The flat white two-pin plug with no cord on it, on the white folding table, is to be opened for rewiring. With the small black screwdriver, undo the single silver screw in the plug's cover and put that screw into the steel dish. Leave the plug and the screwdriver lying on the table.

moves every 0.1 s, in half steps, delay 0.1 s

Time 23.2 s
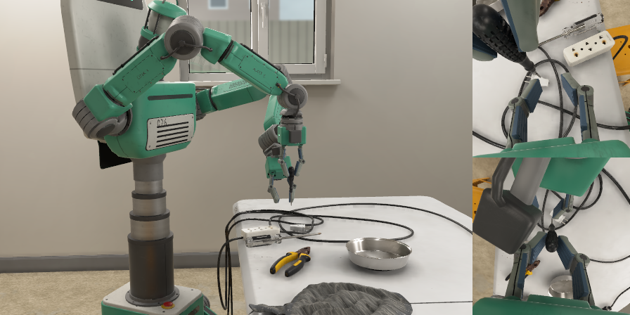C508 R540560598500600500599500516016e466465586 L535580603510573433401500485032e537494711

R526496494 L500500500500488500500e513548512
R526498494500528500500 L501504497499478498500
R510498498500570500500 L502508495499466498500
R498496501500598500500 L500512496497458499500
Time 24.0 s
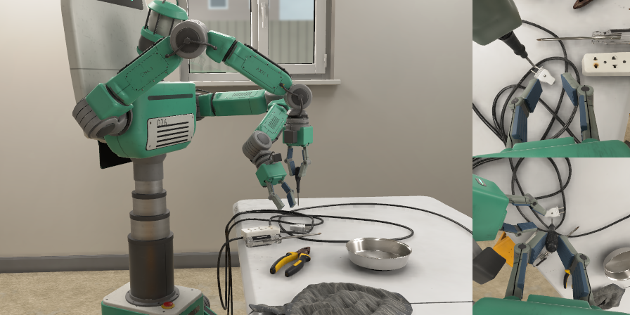C508 R545560597500600500572500431016e469465595 L537585602540573444419500442032e539512708

R497496503500606500500e508506531 L502514495500452500500e477530447
R497496503500606500500e507508508 L502514495499452498500e472528444
R497498503500606500500e508508499 L502514495499452498500e470528445
R499498503500606500500e507508497 L502514495499452498500e468528446
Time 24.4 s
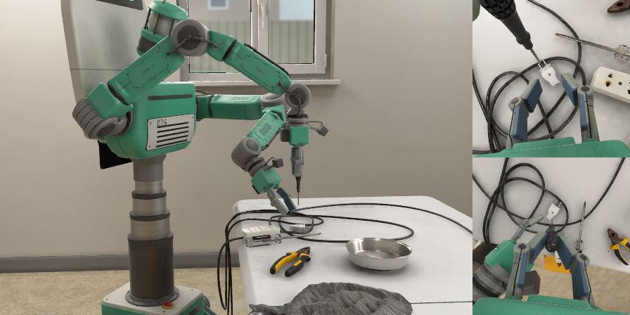C508 R544560598500600500502500400016e469464603 L538589600557572461444500417032e534518697

R499498503500606500500e507510495 L502512495500452500500e464528447
R499498503500606500500e507510497 L501516497500460500500
R499498503500608500500e507510497 L502520499499470498500
R501502502500608500500e508512499 L500522500499482498500
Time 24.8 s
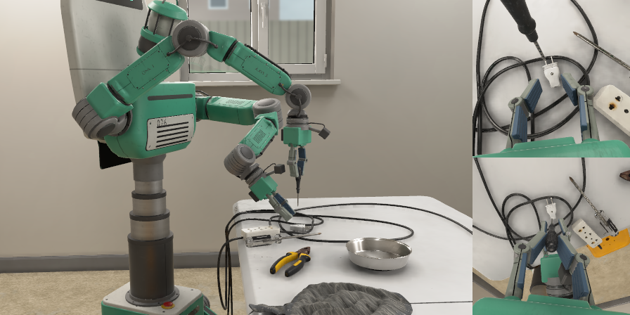C508 R545560598500600500431500428016e469465603 L539592599567572481473500404032e527524687

R501512502500606500500e512518498 L500524500500492500500
R503520503500606500500e515522494 L499520503
R501522502499608498500e514520492 L499514503500500500479
R501522502499608498500e513520495 L499506503
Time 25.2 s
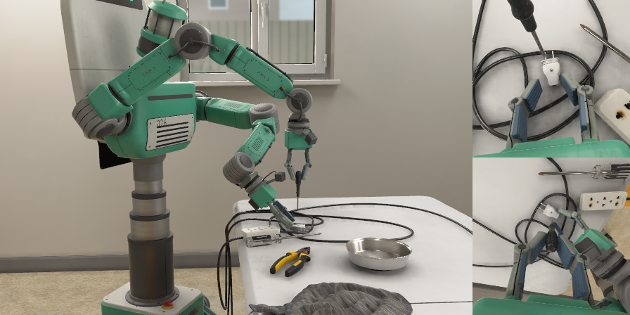C508 R545564598500600500400500499016e471467603 L539598599568572486479500402032e524528683

R500522500500606500500e515522494
R500522500500606500500e516522502
R500524500500606500500e515522518
R499516503499580498500e513518523
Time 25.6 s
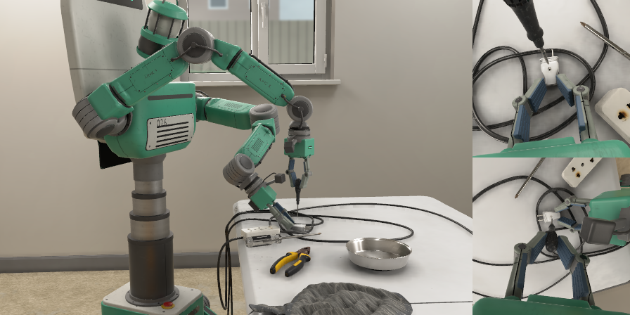C508 R546569597500600500429500570016e473469602 L539598599568572485479500402018e524529683

R499504503499538498500
L499496503500500500492
hold
hold
R499498503
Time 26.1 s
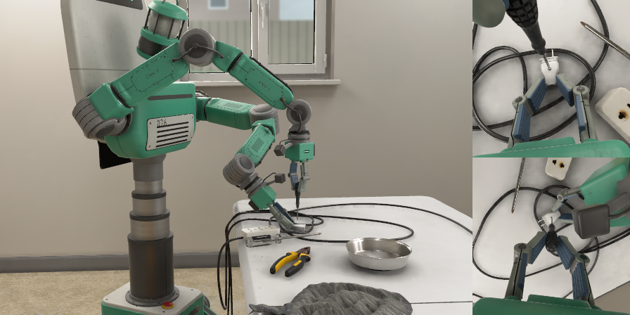C508 R546571598500600500450500586016e474470606 L539598599568572485479500402017e524529683

R500504504
R500510506
R500512506 L500498500
R500510504500492500500
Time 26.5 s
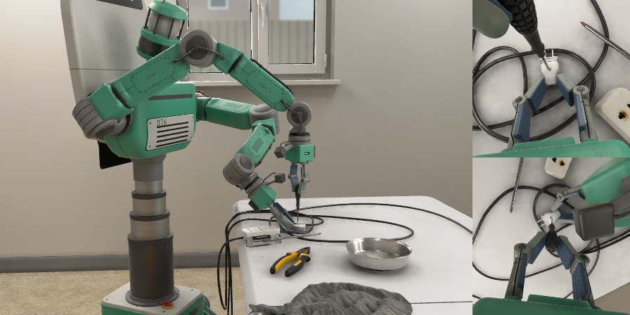C508 R546573598500600500449500586016e474471606 L539598599568572485479500402017e524529683

R497506503500454500500e506514466
R497500503500412500500e502510444
R496500501500392500500
R494500502500388500500
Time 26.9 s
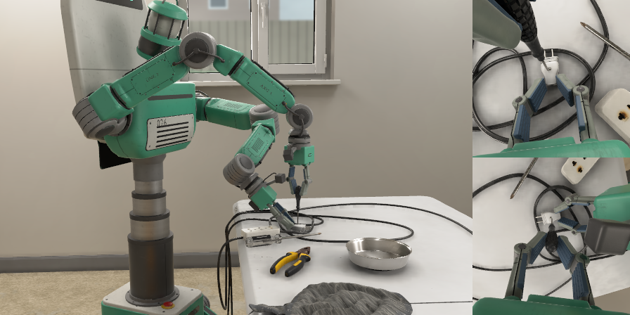C508 R546574599500600500418500557016e474472600 L539598599568572485479500402017e524529683

R495498504500388500500e500516451
R495498504501388502500
R494498502501388502500
R494498502500386500500
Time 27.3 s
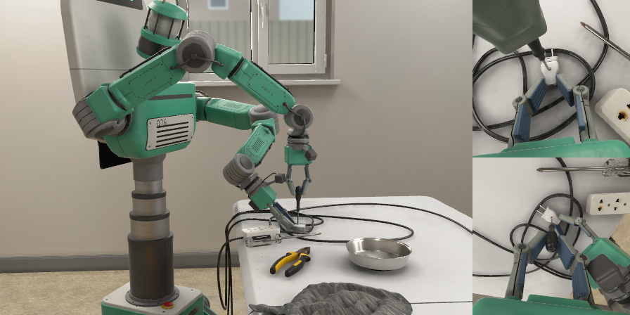C508 R545574599500600500402500478016e474474591 L539598599568572486479500402017e524529683

R494498502500386500500
R496498500501388502500
R496498500501388502500
R497498499500388500500
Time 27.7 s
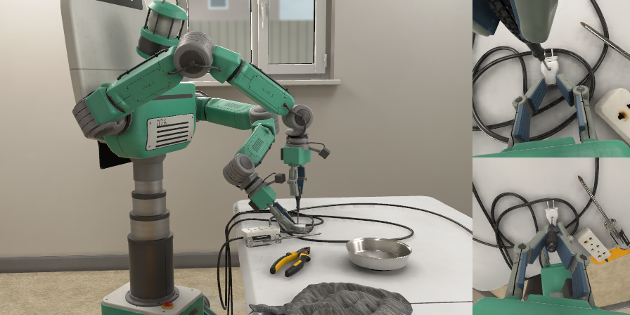C508 R545574598500600500451500413016e473476583 L539598599568572486479500402017e524529683

R497498499500388500500
R497498499501388502500e502536461
R498498501501386502500
R499498498500388500500
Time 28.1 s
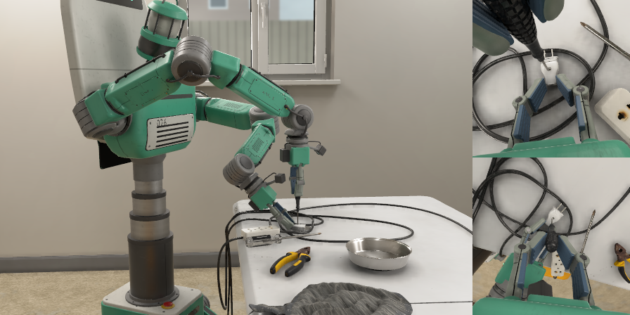C508 R544574598500600500532500405016e472481575 L539598599568572486479500402017e524529683

R500498500500388500500
R500498500500386500500e503534475
R502498499500386500500
R502498499502388499500
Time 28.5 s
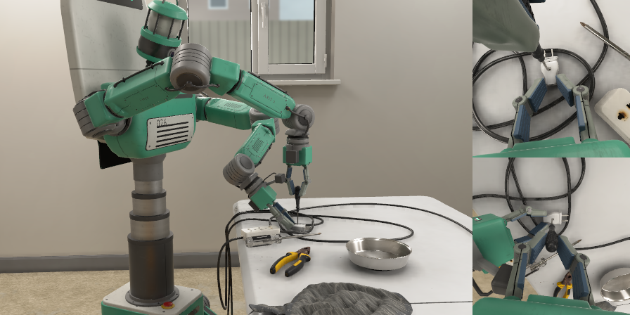C508 R545574597500600500592500460016e472486569 L539598599568572485479500402017e524529683

R501498502500388500500
R501498504500388500500e506532489
R501498504500388500500
R501498504500386500500e504532488
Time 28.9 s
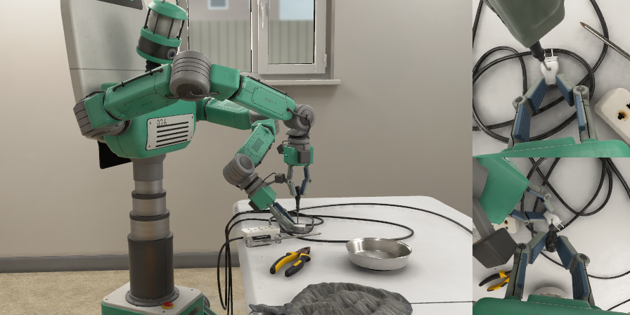C508 R545574597500600500591500541016e472491566 L539598599568572485479500402017e524529683

R501498504500386500500
R501498504500388500500
R500498506500388500500e503528492
R500498506500394500500e505536490
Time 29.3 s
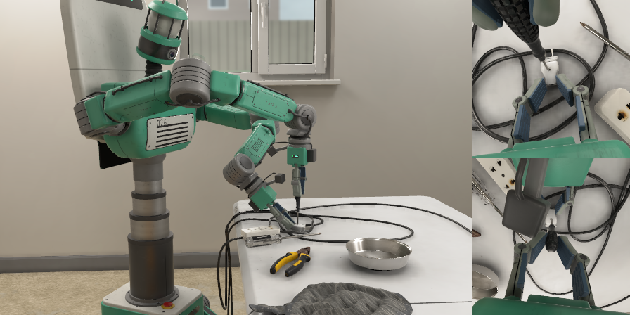C508 R546574598500600500531500595016e472495564 L539598599568572485479500402017e524529683

R500498504500434500500
R499498503500476500500
R499498503500496500500
hold
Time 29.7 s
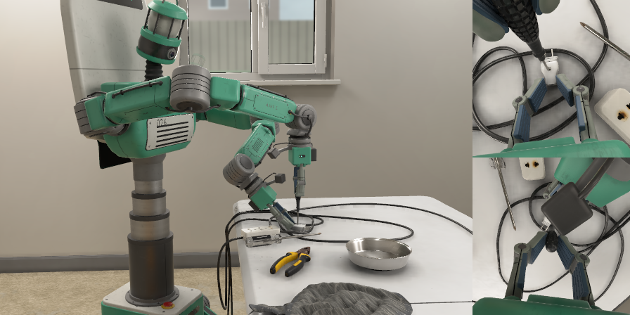C508 R546574598500600500491500600016e472499562 L539598599568572485479500402017e524529683

hold
R497490503
R497482503500508500500
R498484501500546500500
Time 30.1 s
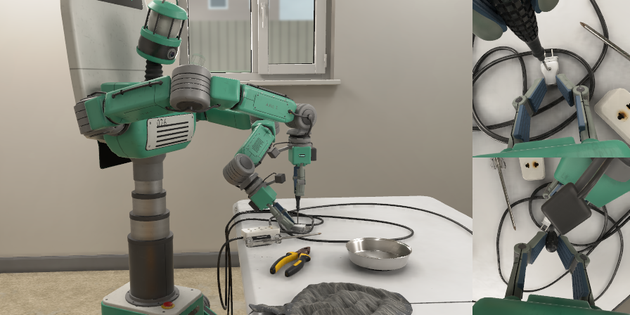C508 R546573598500600500492500600016e472499562 L539598599568572485479500402017e524529683

R499492498500588500500e503494507
R498496501500608500500e503494507
R496496501500612500500
R496496501500612500500
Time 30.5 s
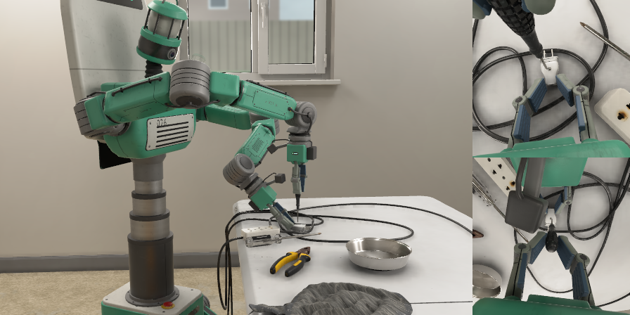C508 R546572598500600500553500585016e471496563 L539598599568572485479500402017e524529683

R496496500500612500500e502488510
R496496500500614500500
R496496501500614500500e502488512
R495496504498612501500
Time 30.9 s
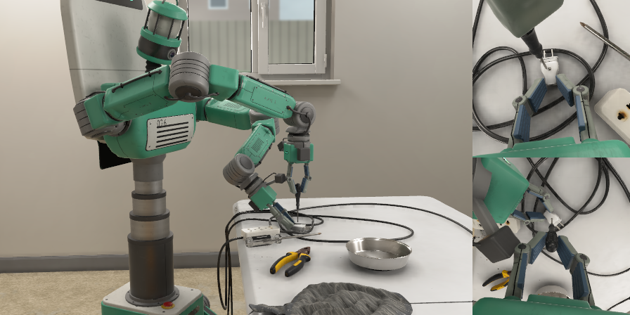C508 R545572597500600501598500518016e471491565 L539598599568572485479500402017e524529683

R495498504498612501500
R495496504500612500500e504486516
R497496503500614500500
R498498505500614500500
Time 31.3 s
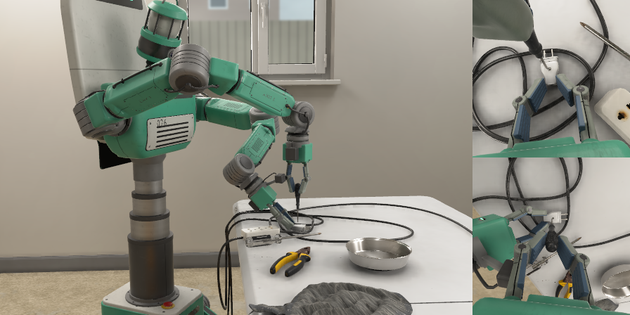C508 R544572597500600500580500440016e471486568 L539598599568572485479500402017e524529683

R498496507500612500500e505484524
R498496507500612500500
R497496503500612500500
R500496504500612500500e505486530
